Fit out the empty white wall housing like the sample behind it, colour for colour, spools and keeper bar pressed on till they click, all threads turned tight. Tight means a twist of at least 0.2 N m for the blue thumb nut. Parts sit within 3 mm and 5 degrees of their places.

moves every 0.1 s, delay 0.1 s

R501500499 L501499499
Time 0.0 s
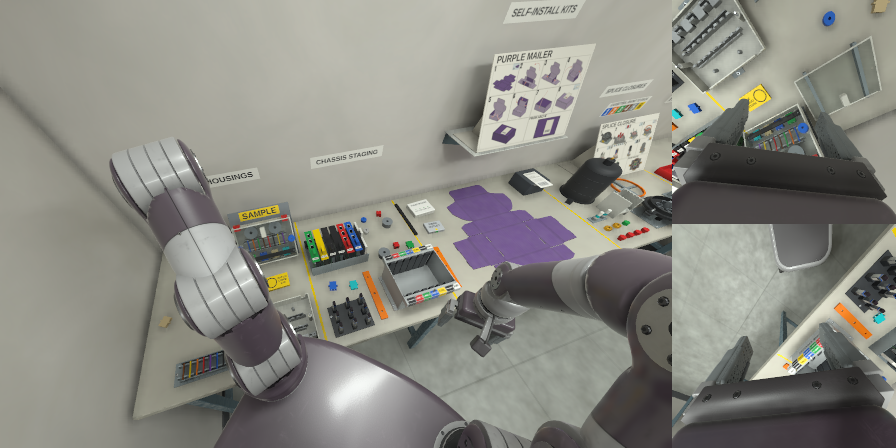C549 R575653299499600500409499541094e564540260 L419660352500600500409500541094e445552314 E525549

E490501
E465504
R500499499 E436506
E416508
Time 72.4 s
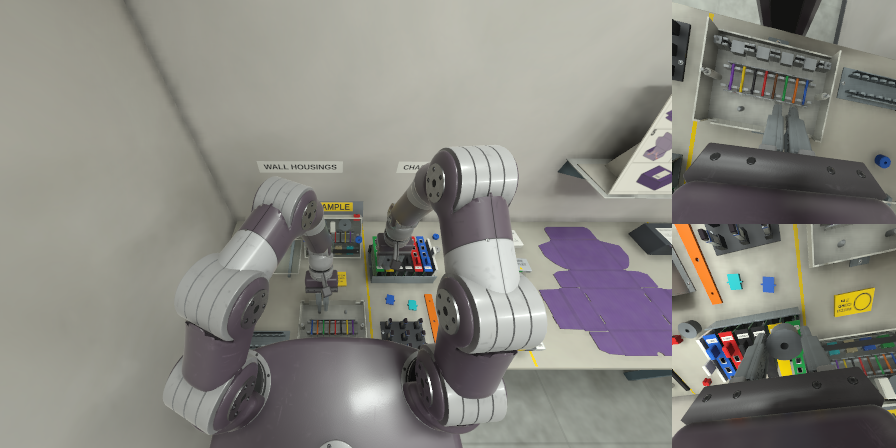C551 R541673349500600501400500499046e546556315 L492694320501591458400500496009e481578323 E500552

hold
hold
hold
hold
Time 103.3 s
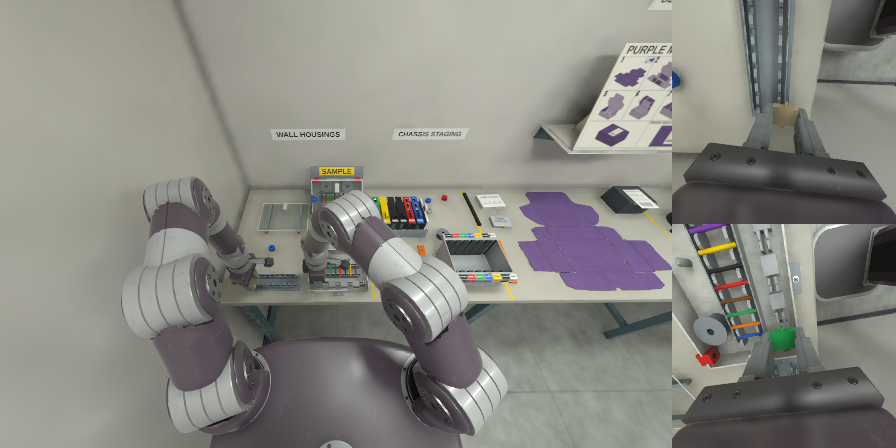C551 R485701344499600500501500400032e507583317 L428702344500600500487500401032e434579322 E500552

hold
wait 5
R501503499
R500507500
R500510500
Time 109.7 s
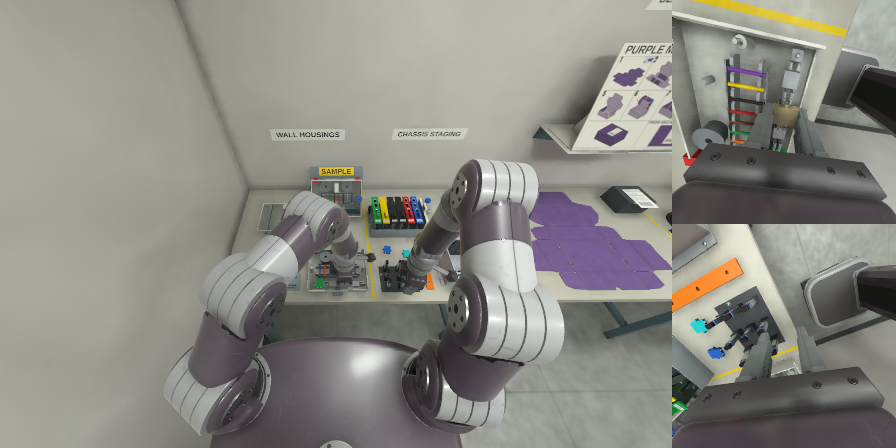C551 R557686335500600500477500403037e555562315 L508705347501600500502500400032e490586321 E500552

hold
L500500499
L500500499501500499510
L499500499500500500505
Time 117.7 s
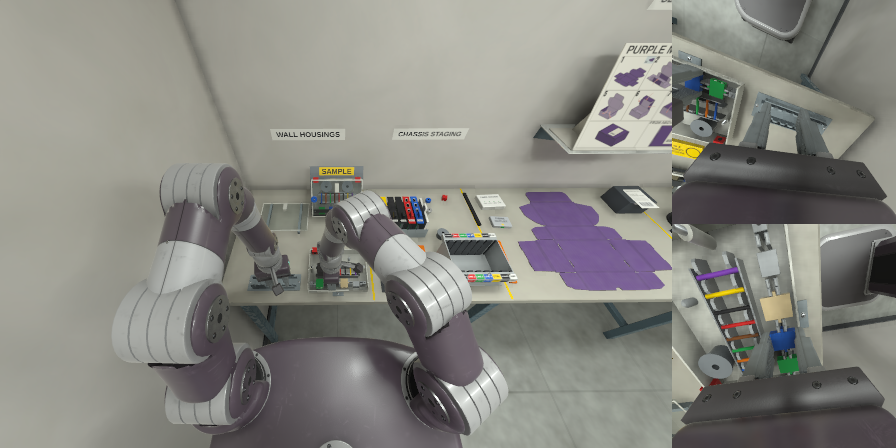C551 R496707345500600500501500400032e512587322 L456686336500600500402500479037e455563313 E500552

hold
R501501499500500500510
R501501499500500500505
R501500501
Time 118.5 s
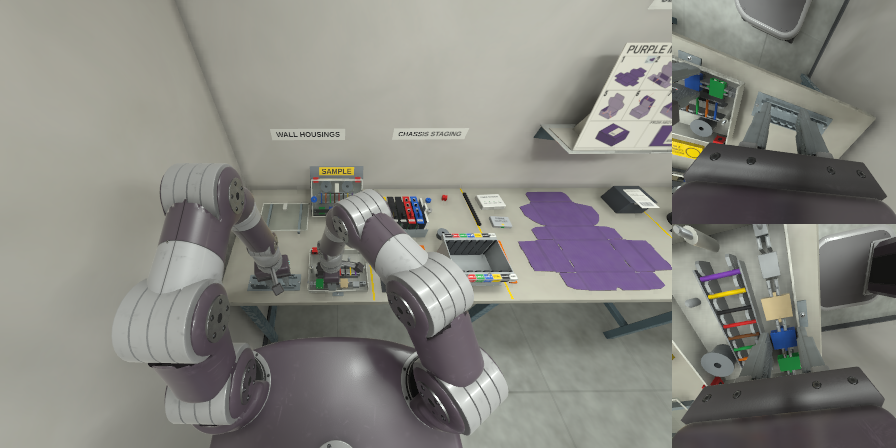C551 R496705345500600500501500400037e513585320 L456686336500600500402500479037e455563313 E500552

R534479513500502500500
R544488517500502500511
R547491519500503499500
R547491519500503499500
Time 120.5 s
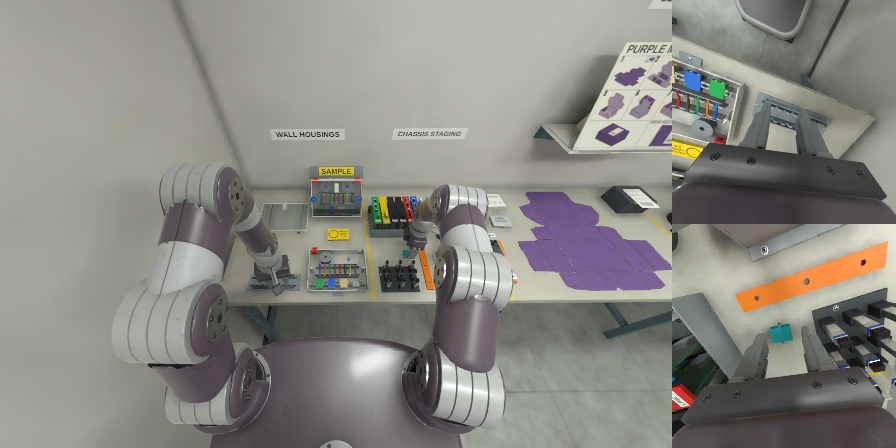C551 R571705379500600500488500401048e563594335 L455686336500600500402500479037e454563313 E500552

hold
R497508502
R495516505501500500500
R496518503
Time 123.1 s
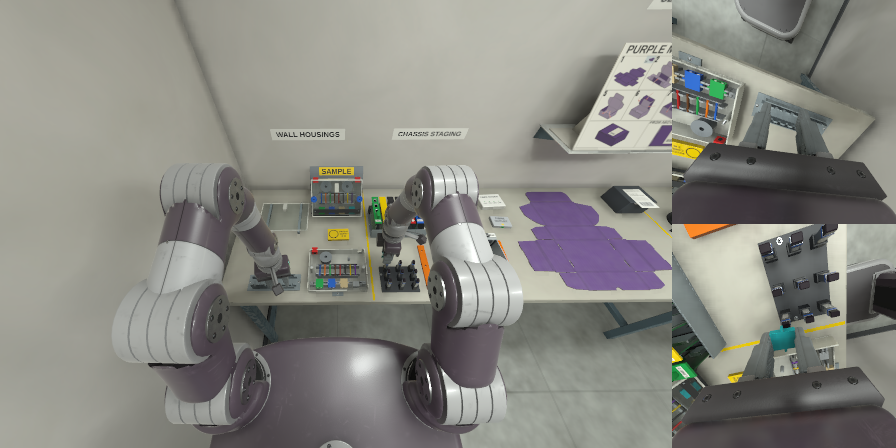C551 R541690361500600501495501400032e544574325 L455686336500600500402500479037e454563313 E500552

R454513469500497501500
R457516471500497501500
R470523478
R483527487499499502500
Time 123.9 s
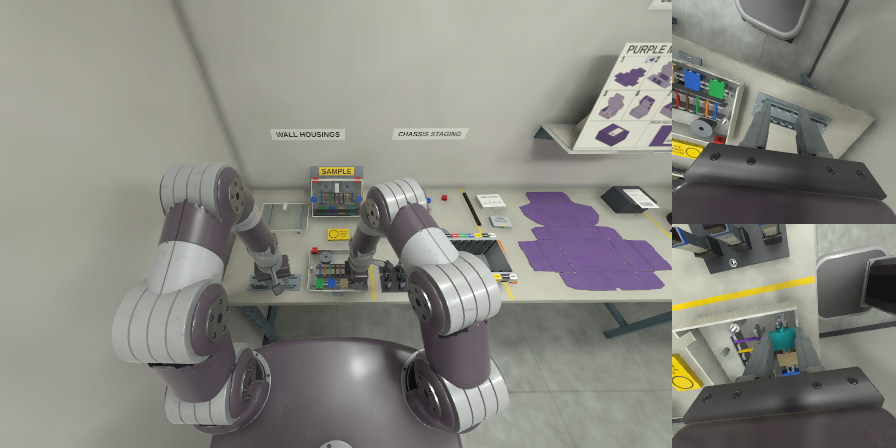C551 R518704345499600500501500400032e527581324 L456686336500600500402500479037e454563313 E500552

hold
hold
hold
hold
hold
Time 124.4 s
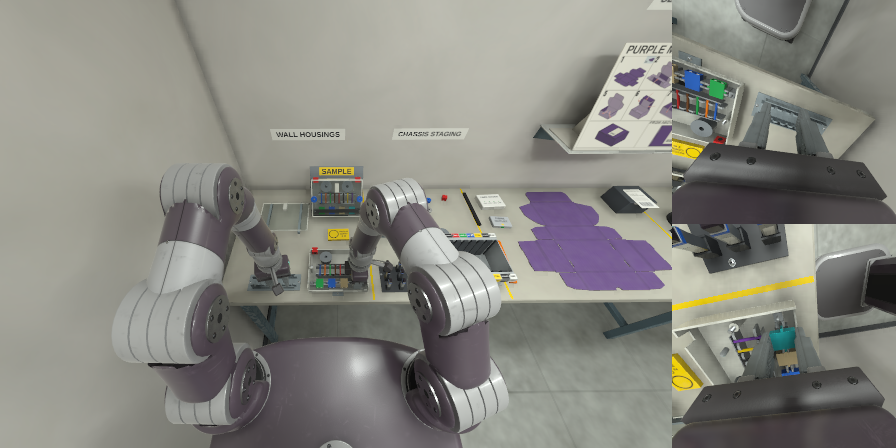C551 R518704345499600500501500400032e527581324 L456686336500600500402500479037e454563313 E500552

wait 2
R500503501500500499500
R499508501500500498500
R499509501
R500509499
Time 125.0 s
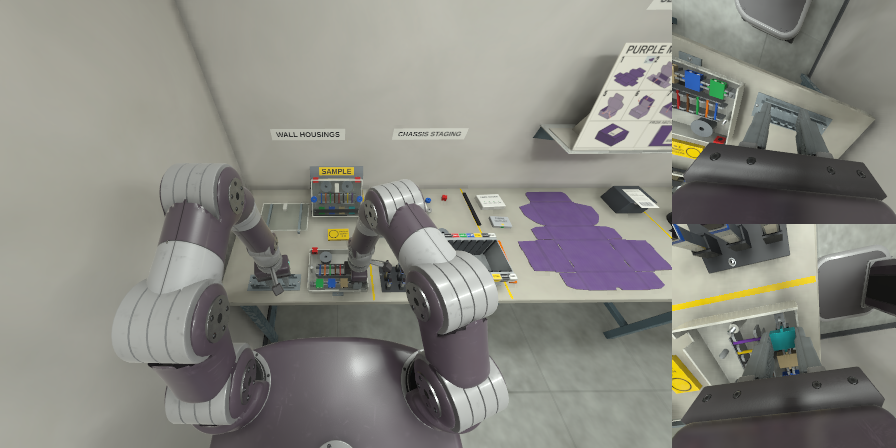C551 R517705346500600500501500400032e526582325 L455686336500600500402500479037e454563313 E500552

R501505499
hold
hold
hold
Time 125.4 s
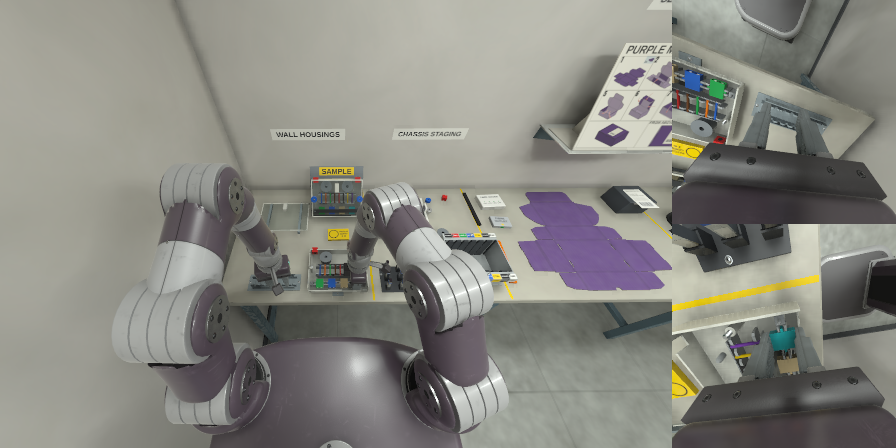C551 R517708346501600500501500400032e526585326 L456686336500600500402500479037e455563313 E500552

R501500499500500500510
R501500499500500500505
hold
hold
R500496499
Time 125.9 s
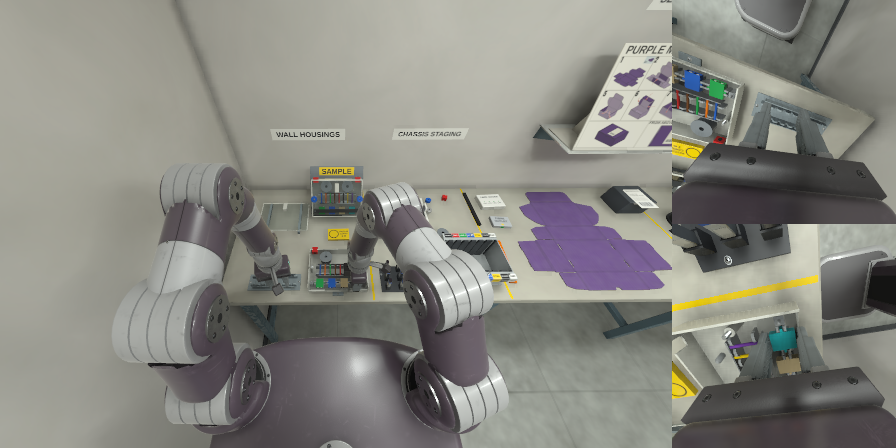C551 R518708346501600500501500400037e526585326 L456686336500600500402500479037e455563313 E500552

R500489499
R505479501501502500500
R513470503500506500500
R523469505500510500500
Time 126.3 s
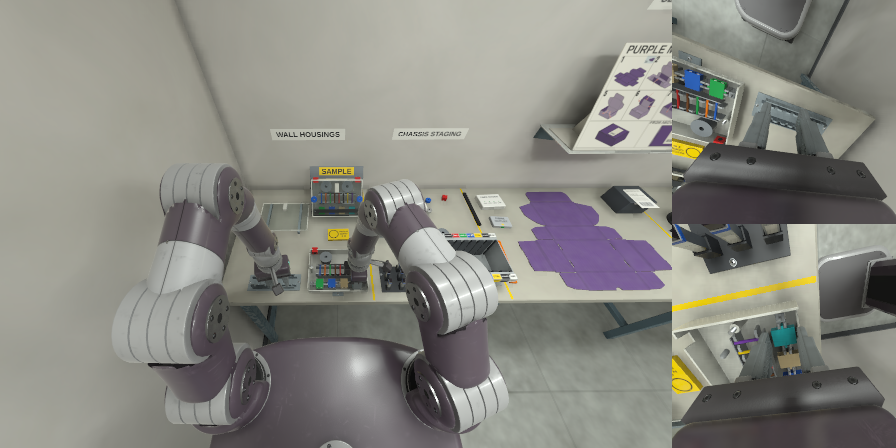C551 R518703346500600500500500400037e527581324 L456686336500600500402500479037e455563313 E500552

R533474508500514500500
R540479510500516499500
R542481511500517499500
R541481510500518500500
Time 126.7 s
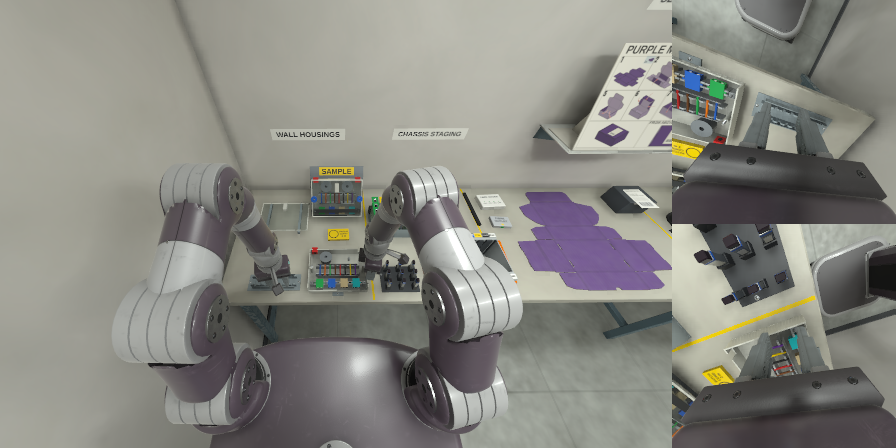C551 R531692350500600500481500402037e537571322 L455686336500600500402500479037e454563313 E500552

R541481510500518500500
R541481510500517499500
R541481510499517499500
R538482509499516499500
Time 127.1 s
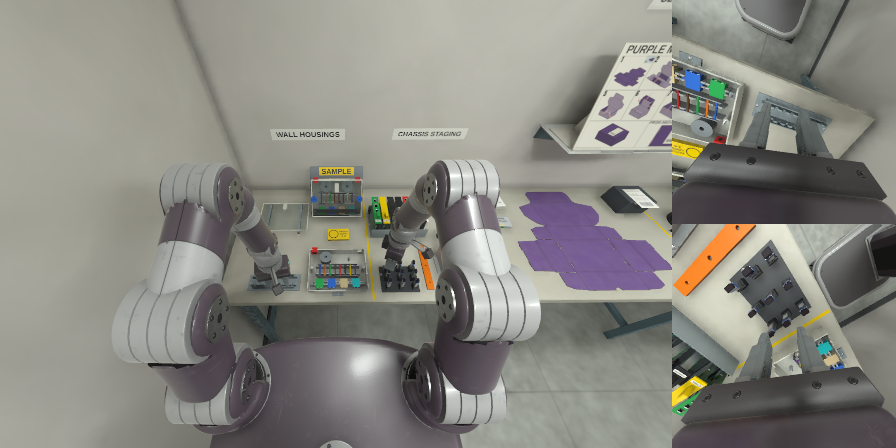C551 R548684355500600500456500410037e549566320 L455686336500600500402500479037e454563313 E500552

R533485508500514499500
R523490506500510499500
R510495502
R502498500
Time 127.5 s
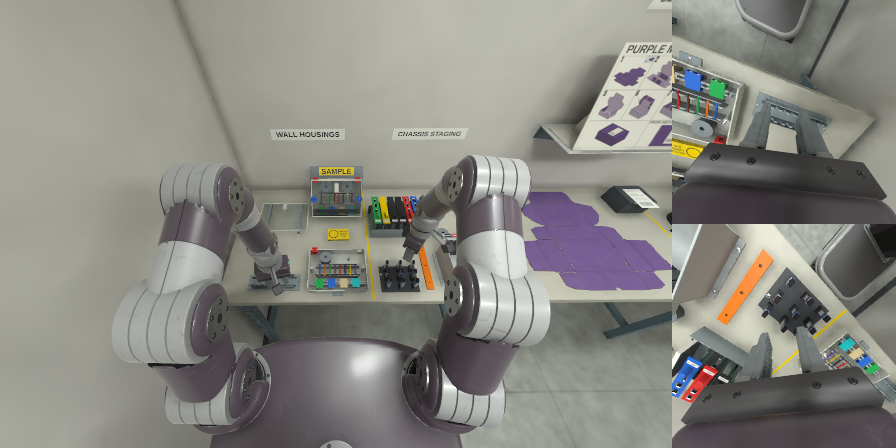C551 R562678359500600499438499421037e557564319 L455686336500600500402500479037e454563313 E500552

hold
hold
hold
hold
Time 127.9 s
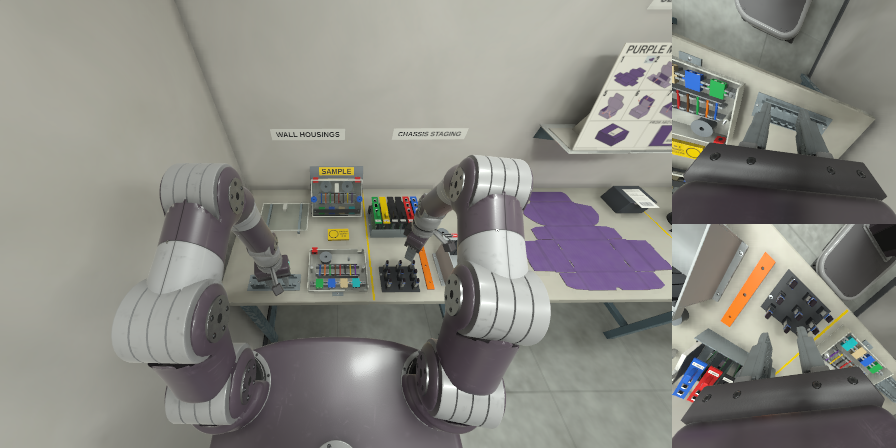C551 R563677359500600499438500422037e557564319 L455686336500600500402500479037e454563313 E500552

B505497500
B513491500
B521485501
B529479501
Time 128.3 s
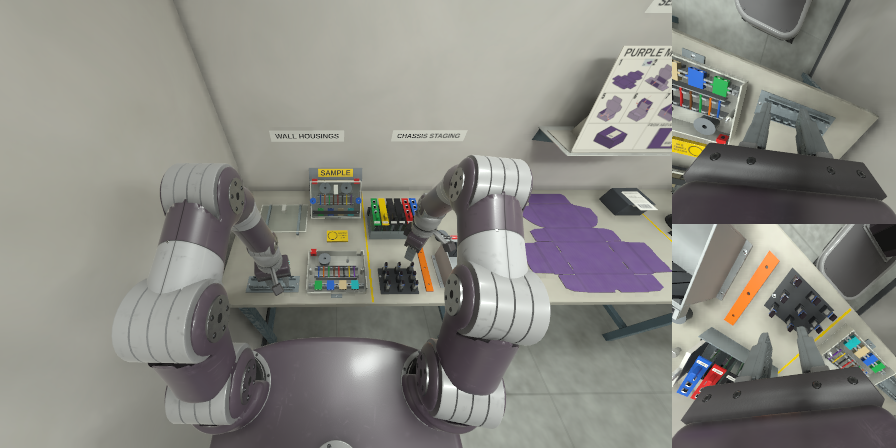C551 R563677360501600500438500422037e558564319 L456686337501600500402501479037e455563314 E500552

B537474501
B543470501
B548466501
B552464501
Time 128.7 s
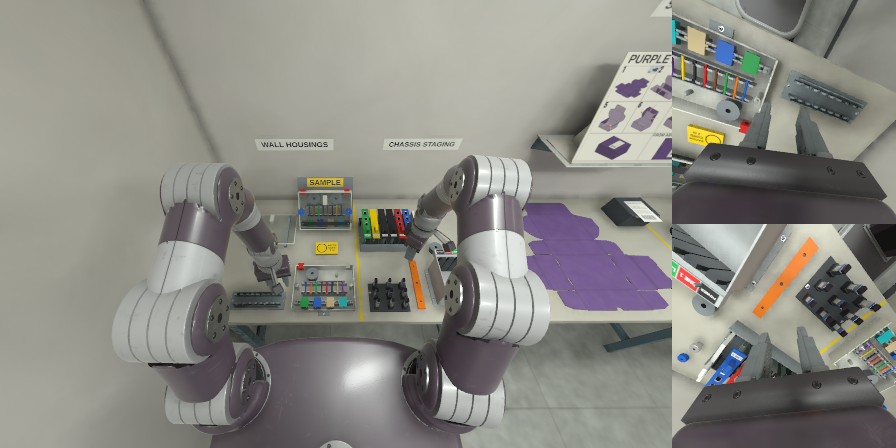C551 R563677360500600499438500422037e555564317 L456686336500600500402500479037e453563311 E500552

B554463501
B554462501
B553462501
L500499498 B550465501
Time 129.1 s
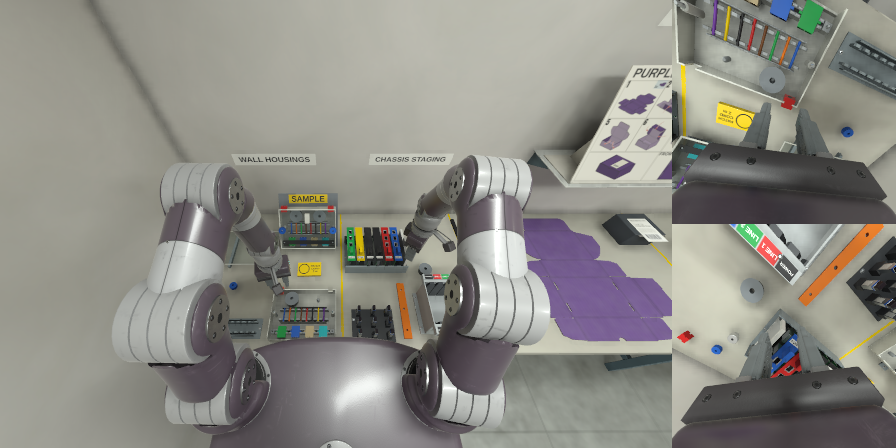C551 R562678359500600499438500422037e555564316 L455686336500600500402500479037e452563310 E500552

B547467501
L499499498500500500500 B541471501
B535475501
B528481501
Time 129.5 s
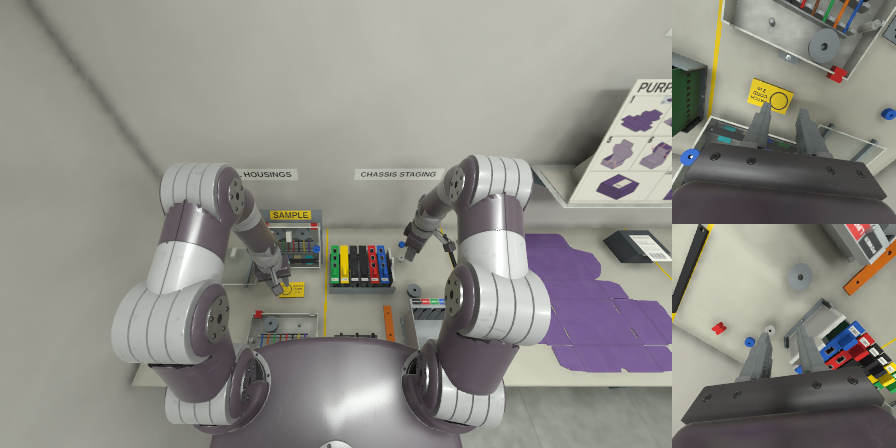C551 R562678358500600499438499422037e555564316 L455686335500600500402500479037e452563310 E500552

B520487500
B511493500
hold
hold
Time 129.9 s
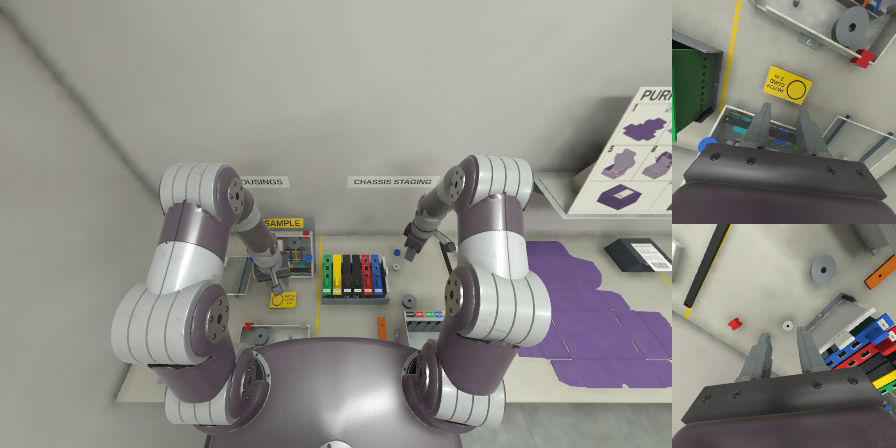C551 R562678358500600499438499422037e556564317 L455686335500600500402500479037e453563311 E500552

hold
L500500500
hold
hold
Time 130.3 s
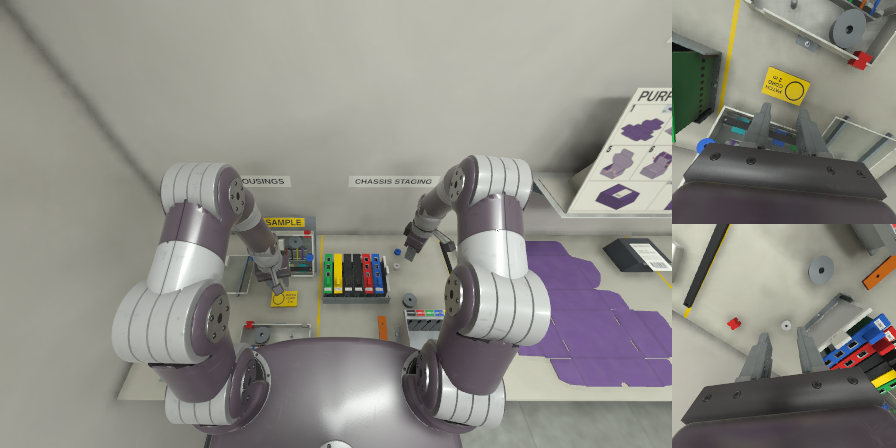C551 R563677359500600499438500422037e557564319 L456686336500600500402500479037e455563313 E500552

hold
hold
R508500498500505500495
R518502497500510500500
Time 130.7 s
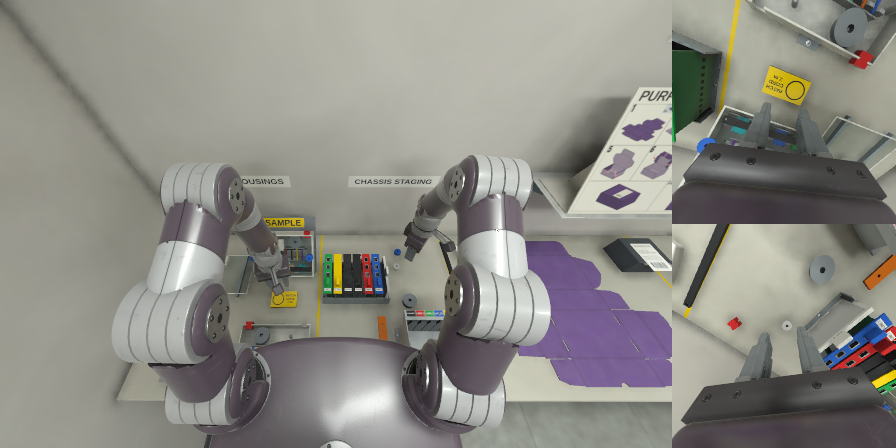C551 R563677359500600499437500422036e557564319 L456686336500600500402500479037e454563313 E500552

R527508497500514500500
R533514496501518500500
R535516496501519500500
R534516495500519499500
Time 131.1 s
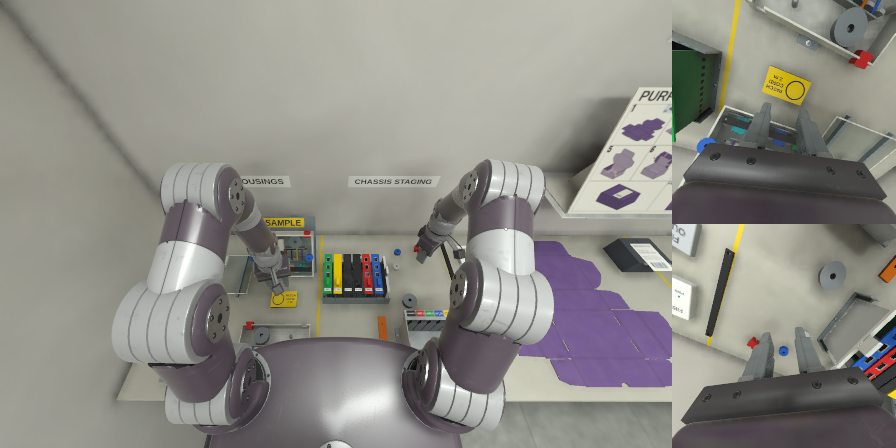C551 R575682358500600499421499439032e564567320 L455686336500600500402500479037e454563313 E500552

R534516496500519499500
R534516496501519499500
R534516496501519499500
R534516495500519499500
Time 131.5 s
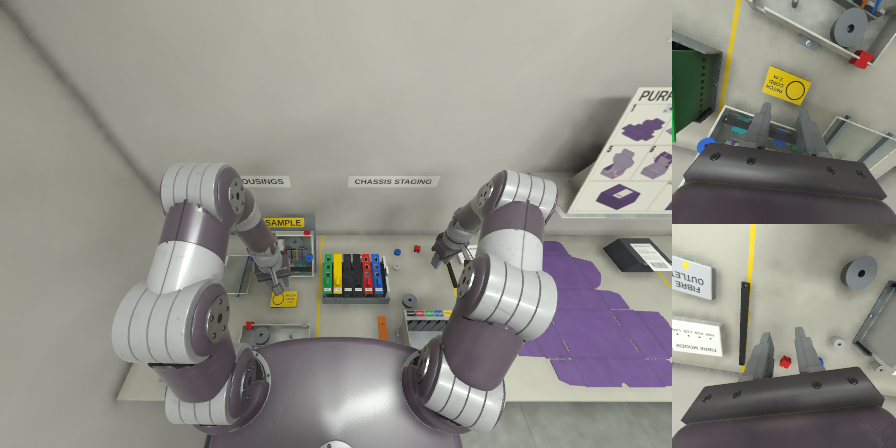C551 R590690357500600500407500464032e574574321 L455686336500600500402500479037e454563313 E500552

R535515496500519499500
R534516496501519499500
R528519496501516499500
R520520497501511499500
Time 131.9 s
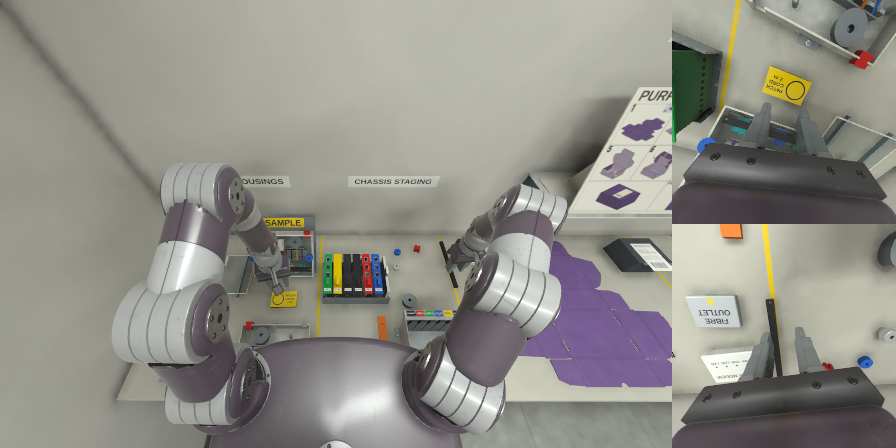C551 R605697356499600500400499492032e584582321 L455686336500600500402500479037e454563313 E500552

R510512499500506499500
R502503499
R499499499
hold
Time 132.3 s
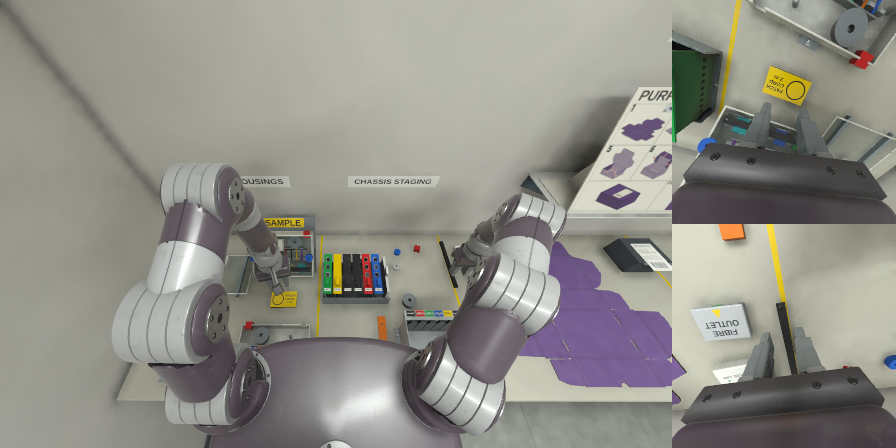C551 R609702356500600499400500499032e588588322 L455686336500600500402500479037e454563313 E500552

hold
hold
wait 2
R498498499
hold
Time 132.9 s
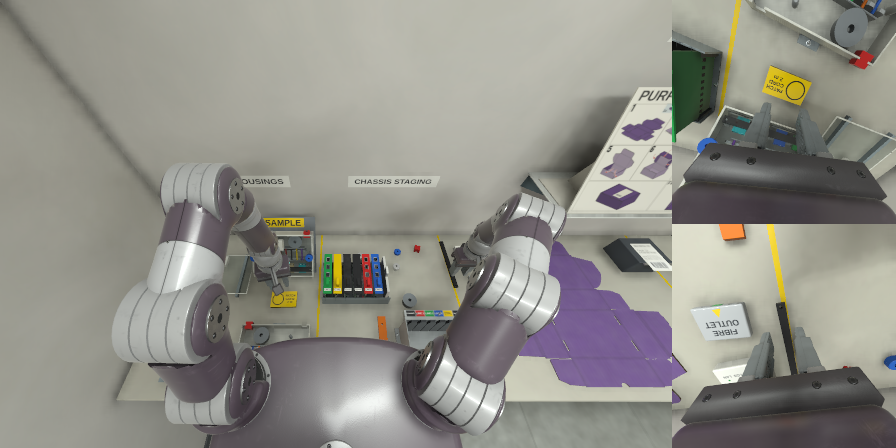C551 R609702356500600500400500499032e588588322 L455686336500600500402500479037e454563313 E500552

hold
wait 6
R500504511
R500509524
R499514533500500499500
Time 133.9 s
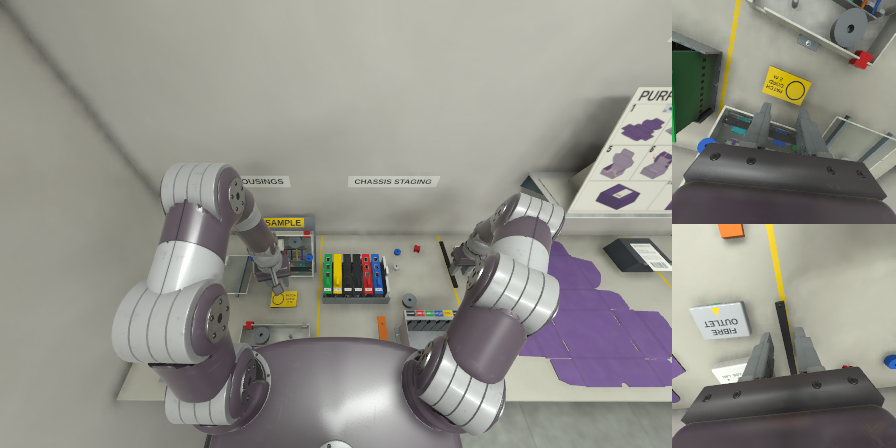C551 R609703358500600500400500499032e587590323 L455686336500600500402500479037e454563313 E500552

R499516534
R499517522501500499500
R499515509
R499509501
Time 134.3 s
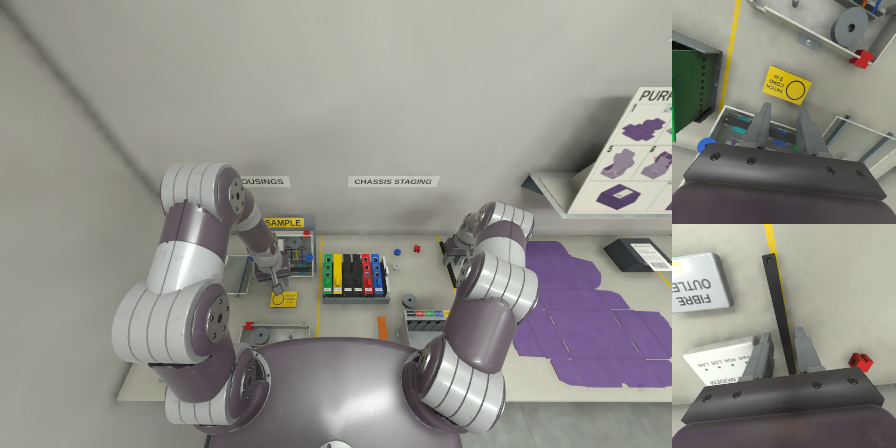C551 R608710370501600499400501499032e586602328 L455686335500600500402500479037e454563312 E500552

hold
R500499499
R500498500500501500468
hold
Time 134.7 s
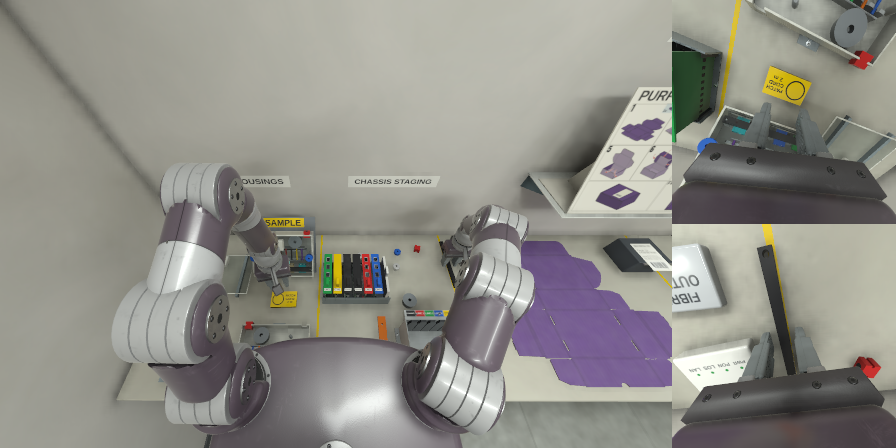C551 R608712371501600500400501499032e586604329 L455686336500600500402500479037e454563313 E500552

R499499499
hold
hold
hold
R499493499
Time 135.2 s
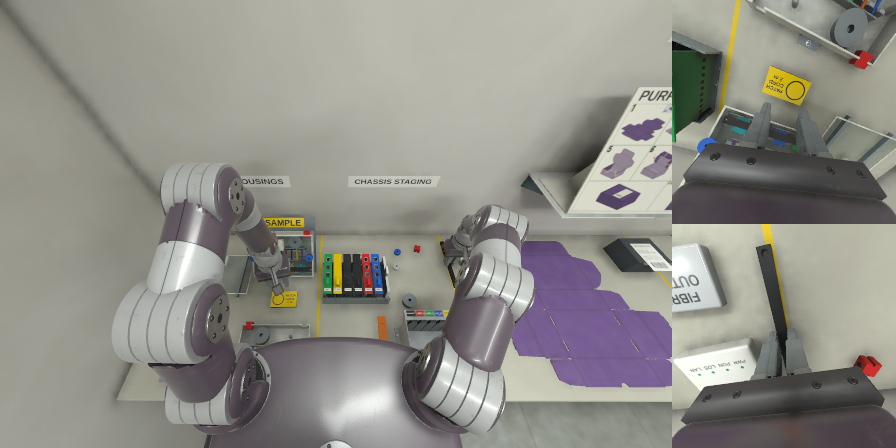C551 R608712371501600500400501500013e586604329 L455686336500600500402500479037e454563313 E500552

R499485499500499499500
R496471498500498499500
R491461496500496500500
R478464491500491501500
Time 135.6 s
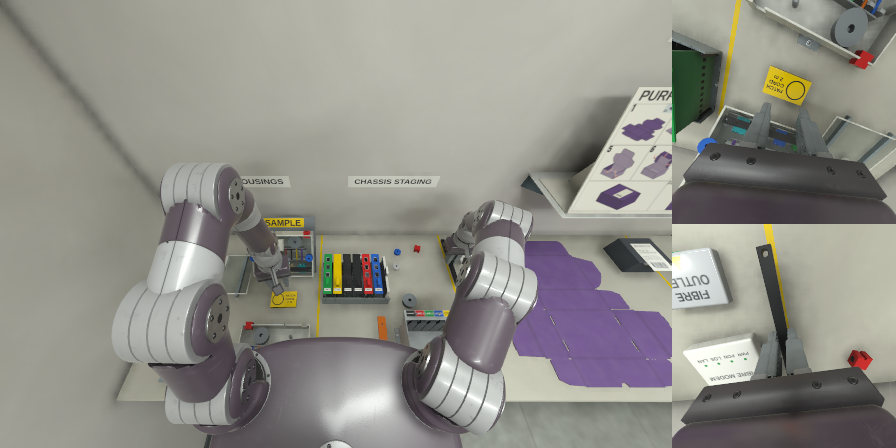C551 R608706371502600500400502498013e584598328 L455686335500600500402500479037e454563313 E500552

R464472486499486501500
R457478484499483501500
R456482483499482501500
R456483483499481501500
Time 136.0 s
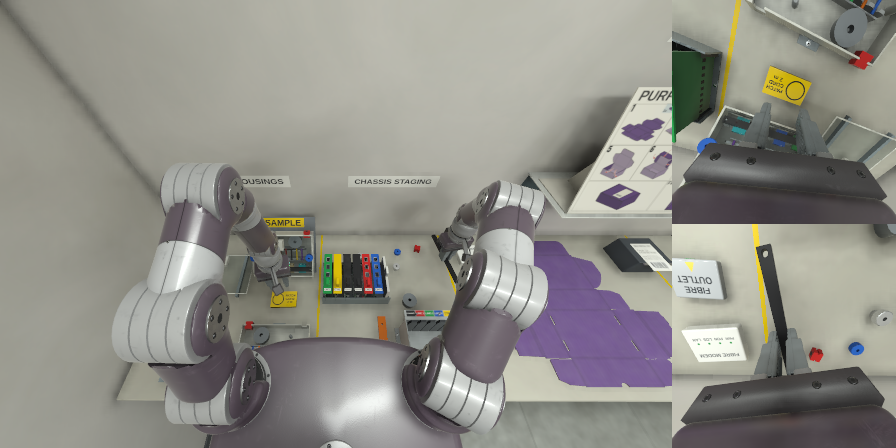C551 R595693366502600501402502480013e577582325 L455686336500600500402500479037e454563313 E500552

R456483483500481501500
R456483483500482501500
R456483483499482501500
R456483483499481501500
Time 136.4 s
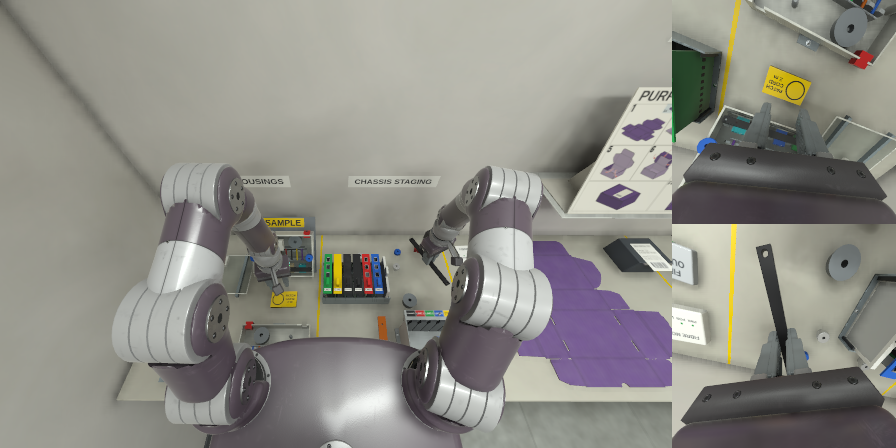C551 R576686358501600501411502454013e566571321 L455686336500600500402500479037e454563313 E500552

R456483482499481501500
R456483483499482501500
R457484483500482501500
R462489485500484501500
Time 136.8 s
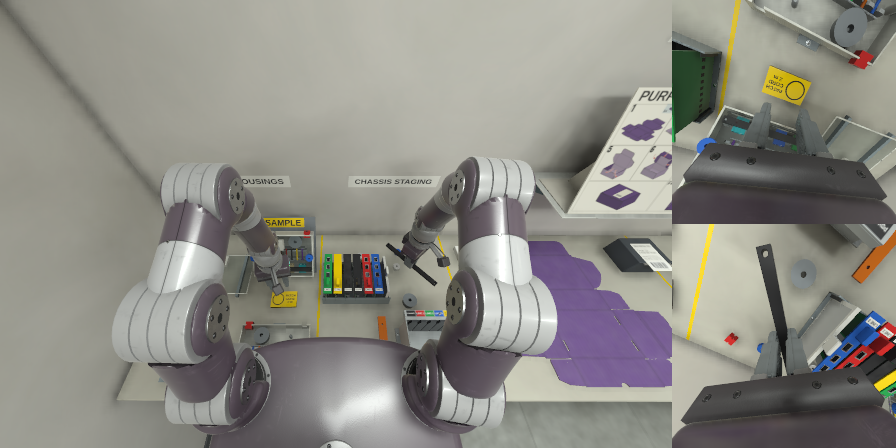C551 R558679351501600501427501431013e554562315 L455686336500600500402500479037e454563313 E500552

R470493488499488501500
R483496493499493501500
hold
R500500499500499500500
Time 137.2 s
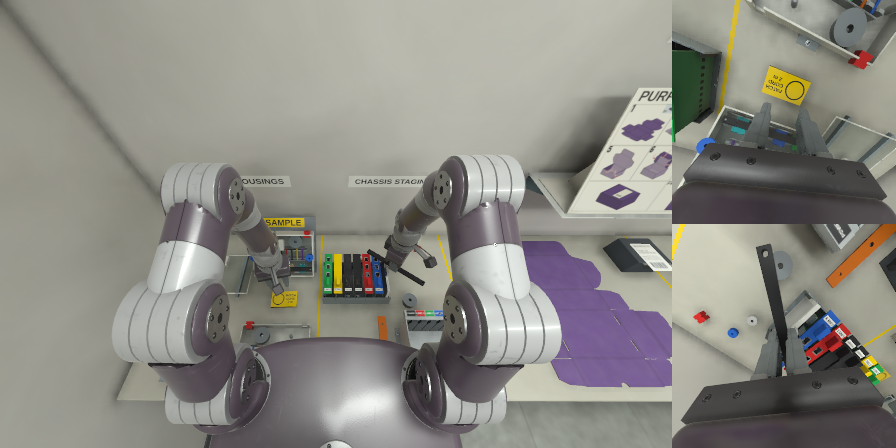C551 R546676346501600501441501419013e547558312 L456686336500600500402500479037e455563313 E500552

R500500499
hold
hold
hold
